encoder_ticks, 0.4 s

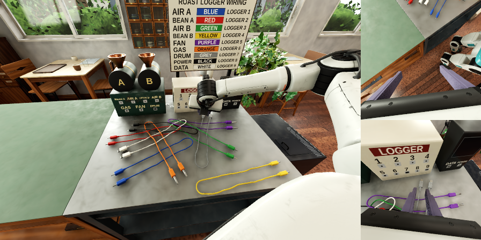R joints 109 59 -121 110 -125 77 101, 546 -404 908, 46 -41 -79, -67 -74 0, 29. L joints 94 97 -68 121 -70 98 -22, 327 392 1021, 16 -20 -97, -77 -64 0, 128. Torso joints 324. Base. Head -29 40. Camera 144 -41 1303, 67 -37 -64, -49 -87 0
3293,2714,668,3297,631,2920,3196,29,3117,3154,1270,3430,1247,3163,1799,128,324,0,0,2048,1718,2504

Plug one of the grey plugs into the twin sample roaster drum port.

3266,2681,672,3241,638,2920,3223,29,3116,3153,1269,3428,1247,3163,1798,128,324,0,0,2048,1718,2504
